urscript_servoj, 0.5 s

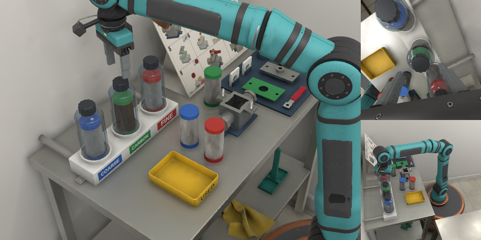R joints -33 5 77 0 97 124, 596 348 1120, 0 0 -100, 100 -2 0, 68. Camera -322 812 1815, 61 -44 -66, -60 -80 -2
servoj([-0.5769, 0.0864, 1.3494, 0.0002, 1.6976, 2.1648])
rq_move(98)

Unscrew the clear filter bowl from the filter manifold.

servoj([-0.5764, 0.0722, 1.4397, 0.0003, 1.6218, 2.1642])
